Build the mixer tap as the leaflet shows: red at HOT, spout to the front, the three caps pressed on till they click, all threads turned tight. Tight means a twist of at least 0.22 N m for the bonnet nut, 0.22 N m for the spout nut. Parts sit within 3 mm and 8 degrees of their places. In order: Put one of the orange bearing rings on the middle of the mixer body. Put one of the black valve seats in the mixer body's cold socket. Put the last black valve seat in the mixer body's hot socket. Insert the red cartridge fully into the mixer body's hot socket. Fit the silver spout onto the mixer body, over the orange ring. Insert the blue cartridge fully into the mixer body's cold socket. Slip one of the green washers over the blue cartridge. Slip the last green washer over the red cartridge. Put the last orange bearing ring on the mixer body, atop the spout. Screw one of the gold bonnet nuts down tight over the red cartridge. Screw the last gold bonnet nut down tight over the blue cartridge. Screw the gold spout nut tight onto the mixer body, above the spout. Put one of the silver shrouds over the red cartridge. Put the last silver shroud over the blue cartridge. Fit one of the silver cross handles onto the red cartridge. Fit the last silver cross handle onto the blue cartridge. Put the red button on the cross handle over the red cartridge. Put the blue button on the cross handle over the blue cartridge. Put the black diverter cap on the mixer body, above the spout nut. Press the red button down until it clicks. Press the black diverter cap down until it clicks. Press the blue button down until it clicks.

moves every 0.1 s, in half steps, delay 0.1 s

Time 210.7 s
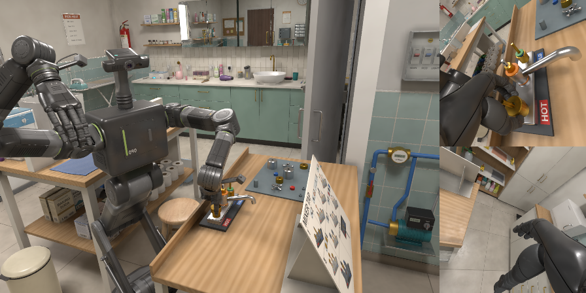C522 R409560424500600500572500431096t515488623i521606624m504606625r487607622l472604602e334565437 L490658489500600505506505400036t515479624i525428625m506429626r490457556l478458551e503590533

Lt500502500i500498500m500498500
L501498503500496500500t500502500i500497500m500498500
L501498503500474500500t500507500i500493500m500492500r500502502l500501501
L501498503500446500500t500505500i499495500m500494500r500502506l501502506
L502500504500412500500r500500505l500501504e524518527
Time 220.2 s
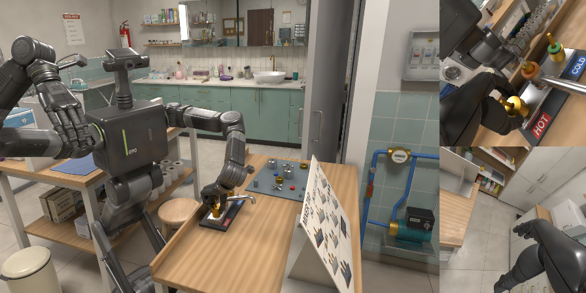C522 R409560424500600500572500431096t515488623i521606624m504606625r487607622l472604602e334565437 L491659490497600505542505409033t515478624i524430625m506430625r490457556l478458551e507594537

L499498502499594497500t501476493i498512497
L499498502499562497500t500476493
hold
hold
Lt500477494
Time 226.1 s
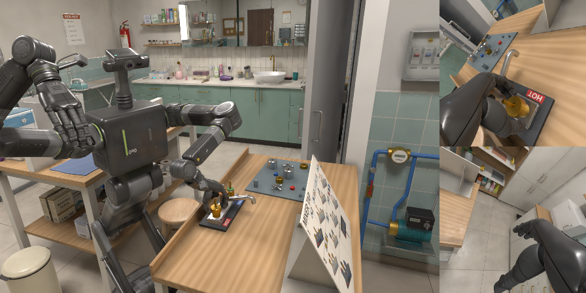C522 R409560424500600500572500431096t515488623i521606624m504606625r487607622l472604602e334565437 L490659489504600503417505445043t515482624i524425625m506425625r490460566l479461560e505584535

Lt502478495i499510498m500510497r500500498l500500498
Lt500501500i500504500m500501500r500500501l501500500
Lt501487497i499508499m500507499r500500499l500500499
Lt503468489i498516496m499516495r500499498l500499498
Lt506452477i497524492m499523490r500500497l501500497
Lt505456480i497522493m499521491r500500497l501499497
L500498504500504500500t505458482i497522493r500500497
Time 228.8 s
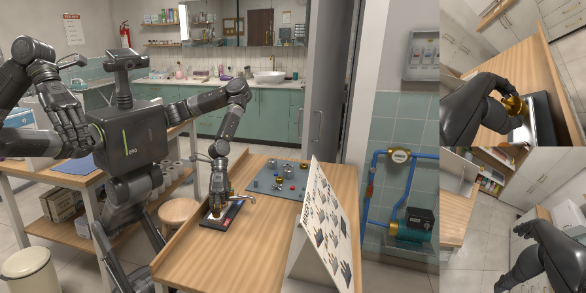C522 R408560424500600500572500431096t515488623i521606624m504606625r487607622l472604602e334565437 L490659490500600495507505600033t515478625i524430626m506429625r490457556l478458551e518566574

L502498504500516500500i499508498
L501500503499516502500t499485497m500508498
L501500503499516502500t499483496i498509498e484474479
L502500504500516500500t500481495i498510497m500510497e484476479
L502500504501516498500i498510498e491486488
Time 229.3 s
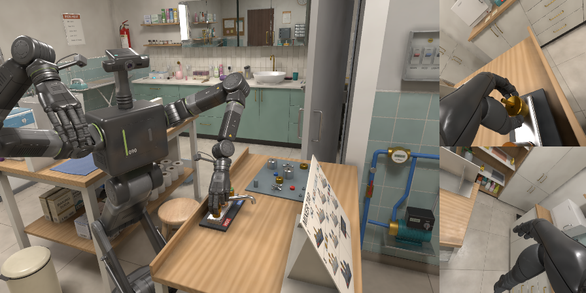C522 R408560424500600500572500431096t515488623i521606624m504606625r487607622l472604602e334565437 L490659490499600495520505598033t515477624i524429626m507429626r490457556l478458551e515559570

L502500501500516500500e499502497
L501500498500522500500t500481495i498511498
L502500501500530500500
L503498502499536502500e551622564
L503498502499538502500e534606545
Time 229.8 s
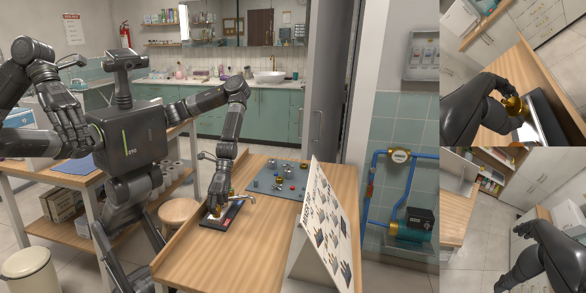C522 R408560425500600500572500431096t515488623i521606624m504606625r487607622l472604602e334565437 L490659490498600496536504593033t515478624i524430626m507430625r490457556l478458551e521573577

L503498502500538500500e522592526
L502498501498538499500t499482496i499509498
L502498501498554499500m500508498e508592502
L503500502500580500500
L503500502499592502500t499482496
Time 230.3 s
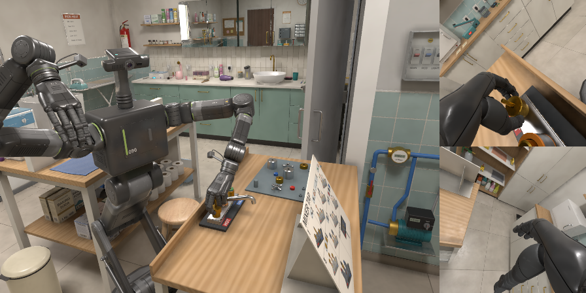C522 R408560424500600500572500431096t515488623i521606624m504606625r487607622l472604602e334565437 L491659490497600497572504569033t516477624i525430626m507429626r490457556l478458551e524593579

L502500501499586502500t499484496
L502500501500576500500t498485497i498509498
L502500501500572500500t498486497i498508498m500508497
L502498501500564500500
L502498501500554500500
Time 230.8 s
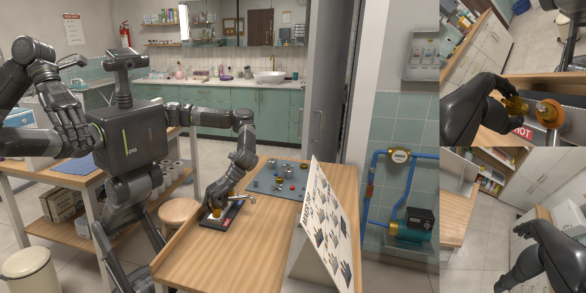C522 R408560424500600500572500431096t515488623i521606624m504606625r487607622l472604602e334565437 L491659490494600500599506514033t516478625i524429626m506429626r490457556l478458551e521600565

L502498501499544497500t498484496i499509498e486496453
L502498501498542499500t498483496i499510498m500509497
L502498501500540500500t498482496
L500498500500540500500t498481495i498511497m500510496
L500498500501532498500
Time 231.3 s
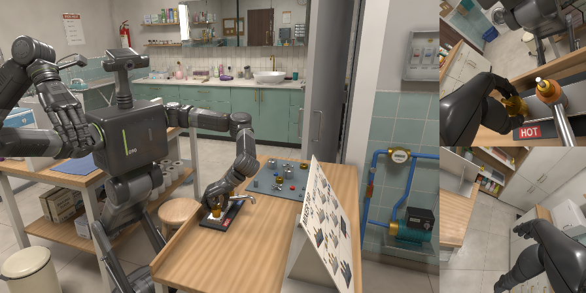C522 R409560424500600500572500431096t515488623i521606624m504606625r487607622l472604602e334565437 L491659489494600501598506483033t516477624i524429626m506429625r490457556l478458551e517601555

Lt496483496m500510497
L501498503500506500500t495481495
Lt495479494i499513497m500511497
hold
L501498503500504500500t496474492i498515496m500513495
L501498503500510500500t496469489i498518495m500516494
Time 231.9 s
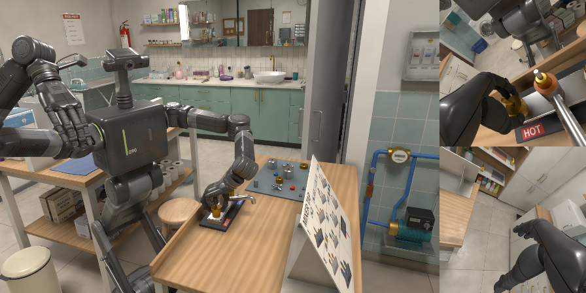C522 R409560424500600500572500431096t515488623i521606624m504606625r487607622l472604602e334565437 L491659489495600502596505472032t518477624i524429626m505430625r490457556l478458551e516601553

L501498503500516500500t496468489
L501498503500524500500
L499498502500528500500t496469489i497518495e487492474
L499498502500528500500t495470490i497517495
L499498502500522500500t495472491i497516496m501515495
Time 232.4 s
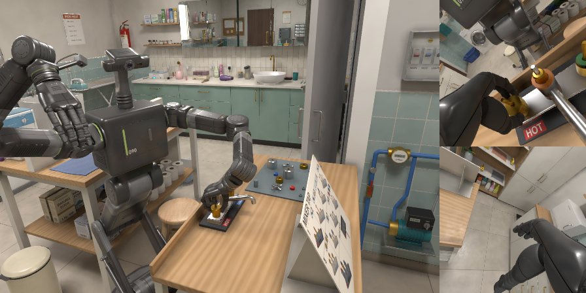C522 R409560424500600500572500431096t515488623i521606624m504606625r487607622l472604602e334565437 L491659489495600503589505455032t517476624i524429626m505430625r490457556l478458551e514600548

L501498503500514500500t494474492i498516496m501514495
Lt493475492i498515496
Lt493476492m501513495
Li498514496
Lt492476492
L501498503500506500500t492475492i499515496
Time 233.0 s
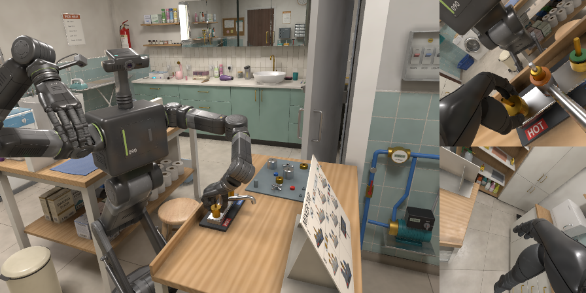C522 R409560424500600500572500431096t515488623i521606624m504606625r487607622l472604602e334565437 L491659489496600503588505452032t517476624i524429626m505430625r490457556l478458551e514600547

L501498503500514500500t493473491i498516496m501514495
L499498502500522500500t493472491
L501498503500528500500t493473491i498516496
L501498503500530500500t492473491
L501498503500526500500
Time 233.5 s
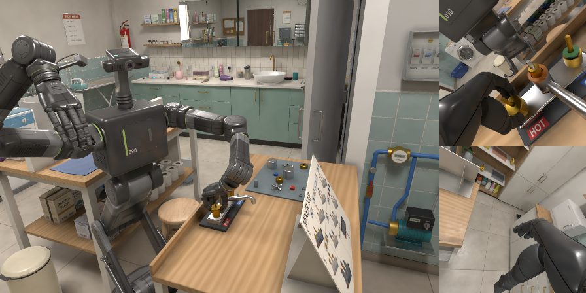C522 R409560424500600500572500431096t515488623i521606624m504606625r487607622l472604602e334565437 L491659489496600504579505439032t517476624i524429626m505430625r490457556l478458551e512600544

L501498503500520500500
hold
Lt491474492i498516496
hold
hold
L502498504500508500500
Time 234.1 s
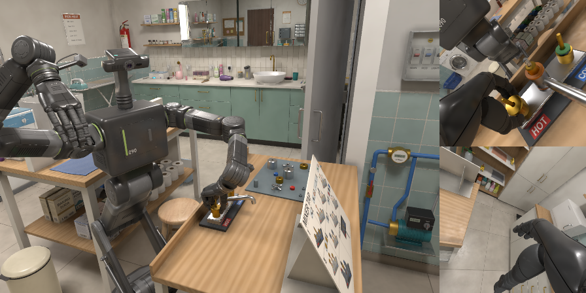C522 R409560424500600500572500431096t515488623i521606624m504606625r487607622l472604602e334565437 L490659489497600504575505434032t517477625i524429626m505430625r490457556l478458551e511600542

L502498504500512500500t490475491i498515496
L501498503500518500500
L501498503499522502500e490492485
L499498502499522502500
L498498499500518500500t492471490i498516496m501516494
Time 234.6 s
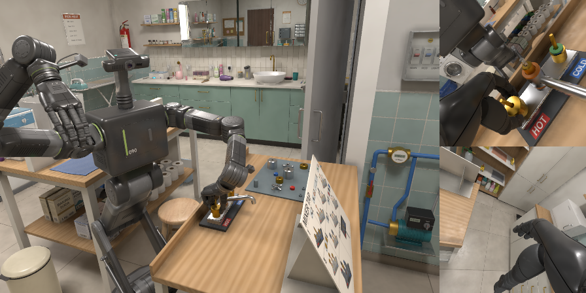C522 R409560424500600500572500431096t515488623i521606624m504606625r487607622l472604602e334565437 L491659490497600505566506425033t516477624i524430625m506429625r490457556l478458551e509599541

L498498499500512500500
Lt492470490
hold
Lt491471490
hold
Lt490472490m499516494
Lt494486496i500508498m500508497
Lt501500500i500500501m501500500
L497496501t500501500i500499500m501499500
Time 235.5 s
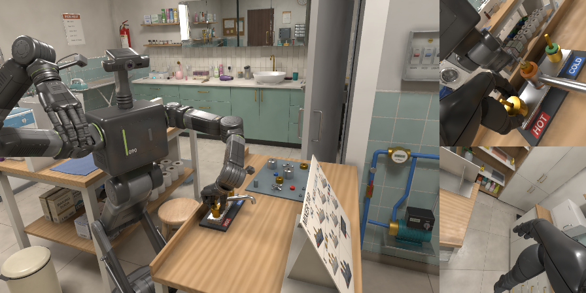C522 R409560424500600500572500431096t515488623i521606624m504606625r487607622l472604602e334565437 L491659489497600505563506423034t517477624i524428626m507428626r490457556l478458551e509599540

Lt499502500i500499500m500499500
Lt498502500i500499499m500499500
Lt499502500i499498500m500498500
L499488502t499507500i499493500m500492500r500502504l500502503
L499470502t499506500i500494500m499494500r500501503l500501503
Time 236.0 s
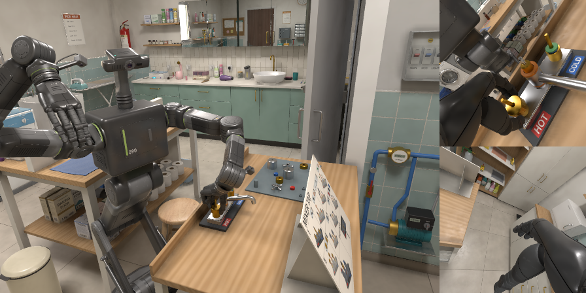C522 R409560424500600500572500431096t515488623i521606624m504606625r487607622l472604602e334565437 L491659489497600505563506422040t516480625i523425626m507425626r490457556l478458551e509599539

L499450502r500502507l501502506
L501436503i501500500m499500500r500500504l500500503e502452501
L501428503498488499500r500500504l500500503e506440510
L501424505498468499500r500500502l500500502e513442521
L506428510500446500500
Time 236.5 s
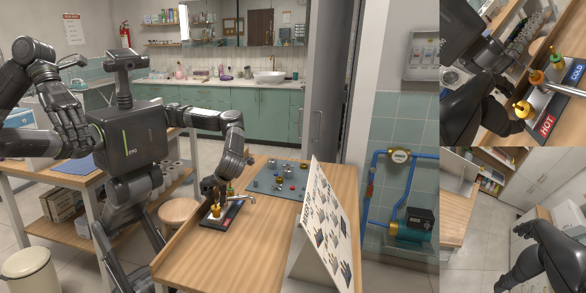C522 R409560424500600500572500431096t515488623i521606624m504606625r487607622l472604602e334565437 L491646489497600504566505425051t515486625i524421626m506420626r490459563l478460557e510589542

L517438519500434500500r500500502
L533460535500428500500r500501502l501500501
L550482549500426500500
L559500562499426502500
L564508566499426502500l500501501
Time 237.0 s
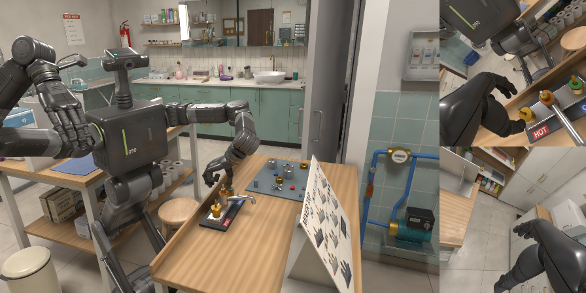C522 R409560424500600500572500431096t515488623i521606624m504606625r487607622l472604602e334565437 L497636496496600502595505470051t515486625i524421626m506420626r490460566l479460559e520586562

L564508566500428500500
L564508566500428500500e519504628
L564508566500428500500e508498627
L564508566500426500500
L565504564500426500500
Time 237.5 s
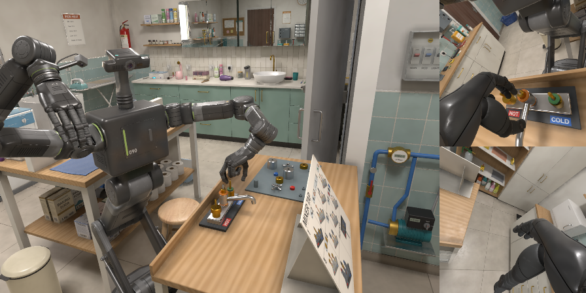C522 R409560424500600500572500431096t515488623i521606624m504606625r487607622l472604602e334565437 L514639512495600499594505535050t515486625i524421626m506420626r490460566l479461560e524587592

L564510566500428500500
L564510566498428499500
L564508566498428499500
L565508564500426500500
L563508563500428500500e466504589
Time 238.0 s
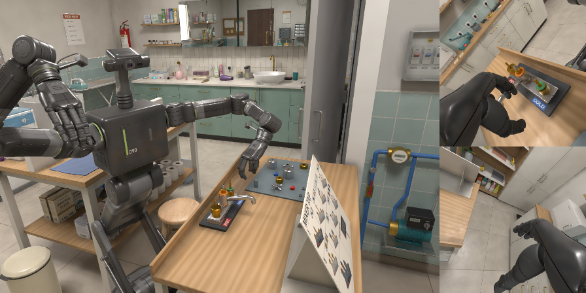C522 R409560425500600500572500431096t515488623i521606624m504606625r487607622l472604602e334565437 L529641527497600496558505581050t515486625i524421626m506420626r490460566l479461560e519590618

L565508564500428500500
L563508563500428500500
L563510563500426500500
L562508561501426498500
L560506560501428498500
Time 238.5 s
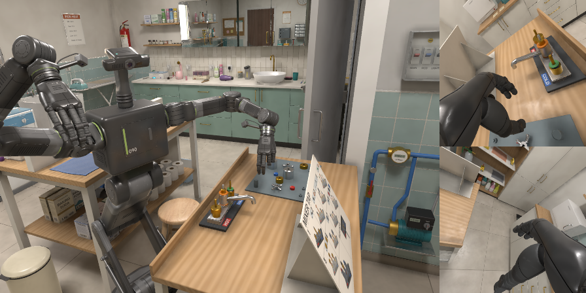C522 R409560425500600500572500431096t515488623i521606624m504606625r487607622l472604602e334565437 L543643541499600495508505600050t515486625i524421626m506420626r490460566l479461560e509592635

L558508556501428498500
L556508555500426500500
L553508553500426500500
L554506554500426500500
L555506552500428500500
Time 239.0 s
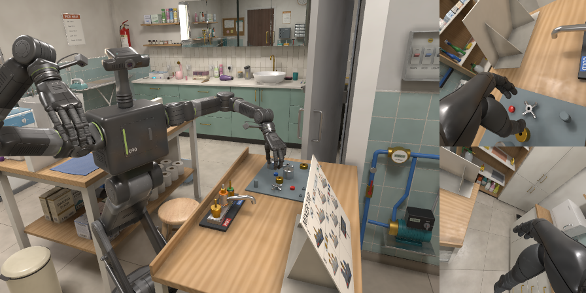C522 R409560425500600500572500431096t515488623i521606624m504606625r487607622l472604602e334565437 L557646556502600496446505584050t515486625i524421626m506420626r490460566l479461560e502594644

L557506553500428500500
L555508552501426498500
L555508552501426498500
L555508552501426498500
L557508553500426500500
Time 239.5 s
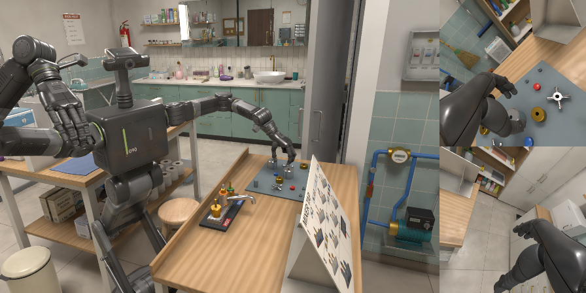C522 R409560425500600500572500431096t515488623i521606624m504606625r487607622l472604602e334565437 L571648568505600498408505539050t515486625i524421626m506420626r490460566l479461560e502594644

L557508553500426500500
L555508552500426500500
L555506552502426501500
L555508552502426501500
Re502500501 L556506551501426498500e537490452
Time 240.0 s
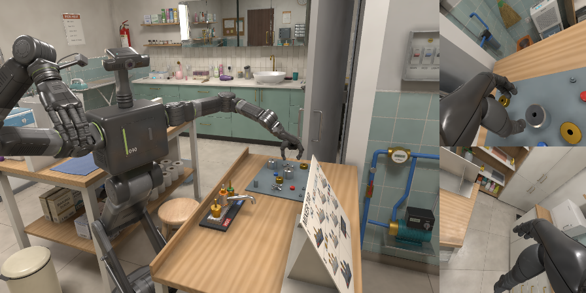C522 R409560425500600500572500431096t515488623i521606624m504606625r487607622l472604602e334565437 L584650582504600501402504480050t515486625i524421626m506420626r490460566l479461560e508594638

L556508551501426498500e537486447
L555504552501426498500
L554506551502428501500
L550508549502432501500
L545506542500442500500
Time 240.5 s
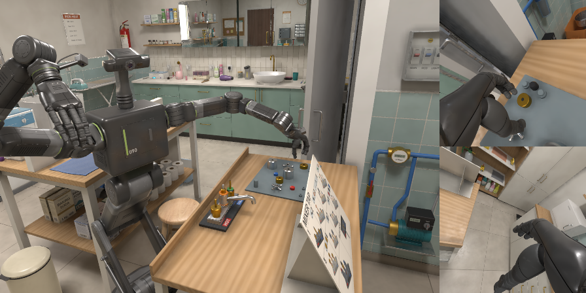C522 R409560425500600500572500431096t515488623i521606624m504606625r487607622l472604602e334565437 L596652593504600503426505433050t515486625i524421626m506420626r490460566l479461560e516592623

L532504532501456498500
L519500520501472498500
L507498508
hold
hold
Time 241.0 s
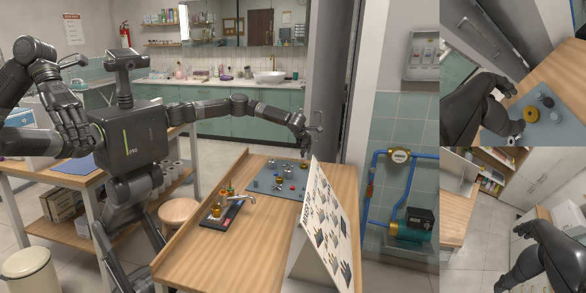C522 R409560425500600500572500431096t515488623i521606624m504606625r487607622l472604602e334565437 L602653599503600504447505415050t515486625i524421626m506420626r490460566l479461560e520592616

hold
hold
hold
L498498496
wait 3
L498510499
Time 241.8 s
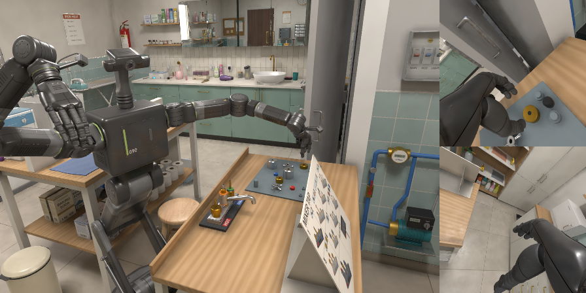C522 R409560425500600500572500431096t515488623i521606624m504606625r487607622l472604602e334565437 L602653598503600505447505416050t515486625i524421626m506420626r490460566l479461560e520593616

L498526499
L499548497
L499560497
L499564497e509518480
L500556500
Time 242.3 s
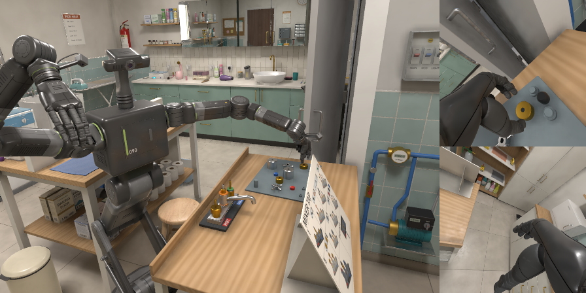C522 R409560425500600500572500431096t515488623i521606624m504606625r487607622l472604602e334565437 L602664598503600505447505416050t515486625i524421626m506420626r490460566l479461560e520596613

L498542499
L497528501
hold
L500504500
hold
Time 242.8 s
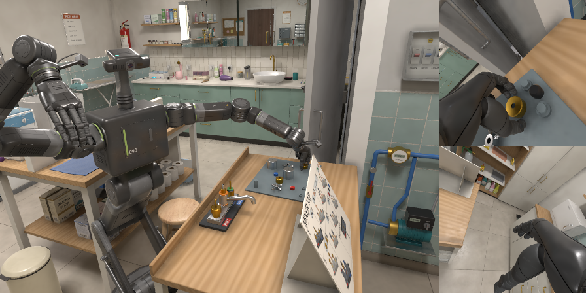C522 R409560425500600500572500431096t515488623i521606624m504606625r487607622l472604602e334565437 L602670598503600504447505416051t515486625i524421626m506420626r490460566l479461560e521598611

hold
Lt500499500
Lt500494500i500506500m500507500
Lt500489500m500511500
Li500507499m500506499
L499500502t500495499i500506499m500505499
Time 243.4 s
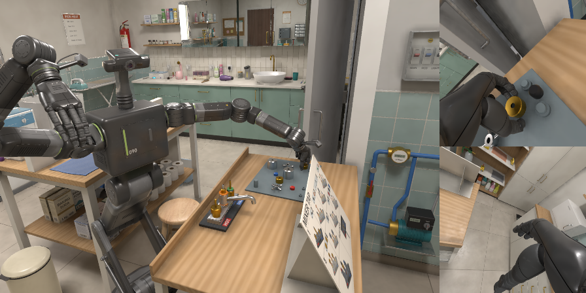C522 R409560425500600500572500431096t515488623i521606624m504606625r487607622l472604602e334565437 L602670597503600504447505416038t515481625i524427626m506428626r490460566l479461560e521598611

Lt500499499i500502499
Lt501491498i499504499m500506498r500500499l500500499
Lt502482497i499507499m500509498r500500497l501500497
Lt502476495i499509499m500510497
L499490502500500500500i499509498r500500497l501499497
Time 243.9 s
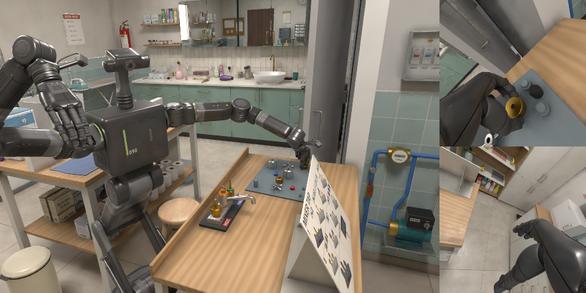C522 R409560425500600500572500431096t515488623i521606624m504606625r487607622l472604602e334565437 L602670598503600504447505416034t515479624i524430625m506431625r491460564l479461557e521598611

L499476502500502500500t501477494i498511497m500511496r500500497l501500497
L493452496500514500500t501485497i499508499m500508498l500500498
L482430487500528500500r500500497l500500498
L460428470500542500500t501483496i499508498m500509497r499500497l500500498
L432446450500548500500t501481496i499509498m500510497l500499498
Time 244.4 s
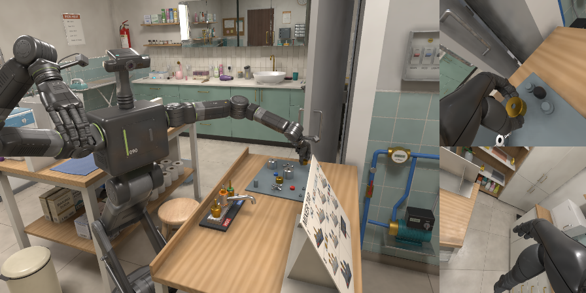C522 R409560425500600500572500431096t515488623i521606624m504606625r487607622l472604602e334565437 L597659594503600504431505427034t515479624i524430626m507430626r490460559l479461553e518594620

L410468435500550500500t501480495r500499498l500499498
L403478428500548500500i499510498m499511497r500499498
L404480427500548500500l500499499
L404480427499548502500
L402482426499550502500t501482496i498509498m500509497r500499499l500499499
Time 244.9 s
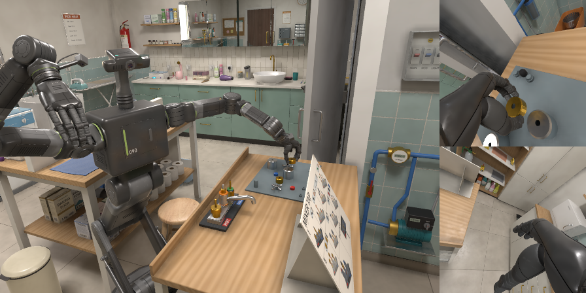C522 R409560425500600500572500431096t515488623i521606624m504606625r487607622l472604602e334565437 L578654580505600503410506456033t515479624i525430626m506431626r490459557l478459551e510594634

L402482426499548502500
L404482427500548500500t501484497i498508498r500498499
L404480427501548503500m500508497e494494510
L403480428501548503500i499507498e499494506
L404480427499550502500e503494499
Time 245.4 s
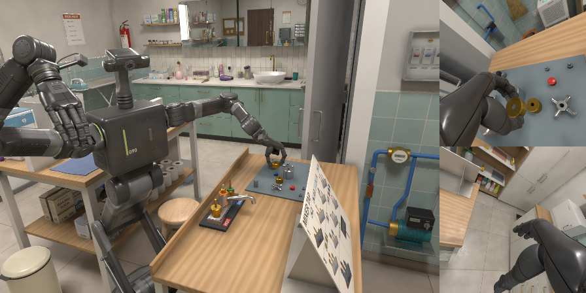C522 R409560425500600500572500431096t515488623i521606624m504606625r487607622l472604602e334565437 L553649561505600501400505497034t515479625i524430625m506431626r490457556l478458551e508593637

L405484428500550500500e506496494
L405480428500550500500t501482496i499508498m500508497e511494488
L405480428499548502500t501481495m500509497e515492481
L404482427499548502500t501480495i499509498e518490473
L405482428499548502500m500510497e521488464
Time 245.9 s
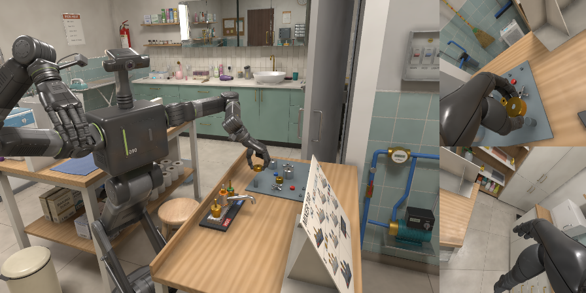C522 R409560425500600500572500431096t515488623i521606624m504606625r487607622l472604602e334565437 L530645544505600498407506537034t515479624i524430625m506431626r490457556l478458551e510592634

L405480428500548500500t502479495e525484457
L406480430500548500500i499510498e527482453
L404480429500548500500
L415490435499544502500t501480495
L431506447499538502500
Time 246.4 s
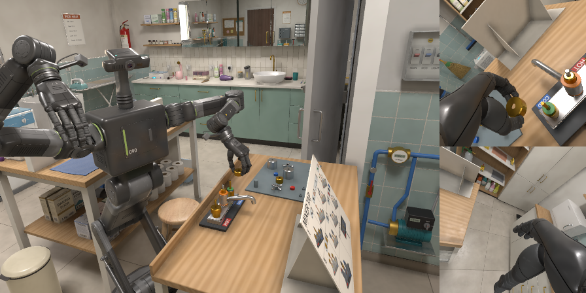C522 R409560425500600500572500431096t515488623i521606624m504606625r487607622l472604602e334565437 L510642529505600497425506566034t515479624i524431626m506431626r490457556l478458551e517588621

L457522466499526502500t501482496i499508498m500509497
L478532485
L495530497
L500518500t501483496
L502506501
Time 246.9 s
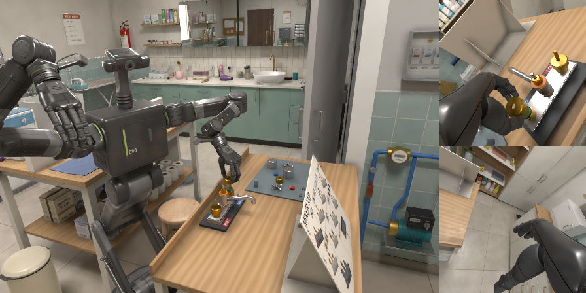C522 R409560425500600500572500431096t515488623i521606624m504606625r487607622l472604602e334565437 L505648524504600496433505574034t515479624i525431625m507431626r490457556l478458551e519590616

hold
hold
hold
Lt502482496
L502498501
hold
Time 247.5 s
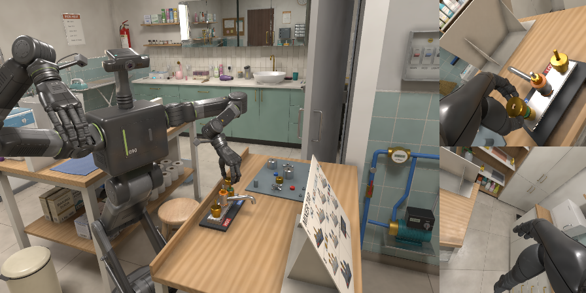C522 R409560425500600500572500431096t515488623i521606624m504606625r487607622l472604602e334565437 L505648524504600496433505574034t515479624i525431625m507431626r490457556l478458551e519590617

L502498501
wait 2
L502502501503500499500
L503508499504500498500
L503512499
L500516500
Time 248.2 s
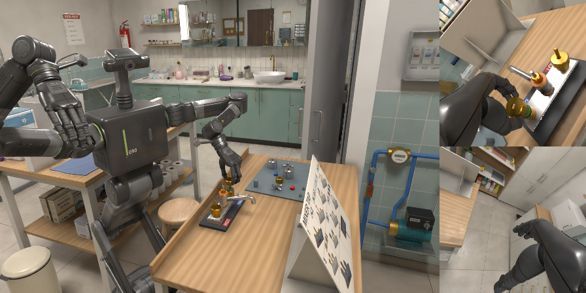C522 R409560425500600500572500431096t515488623i521606624m504606625r487607622l472604602e334565437 L505649524505600498433505574034t515479624i525431625m507431626r490457556l478458551e519590616

L499524502
L501530503e502504497
L502530501e502506497
L502524501
L500518500
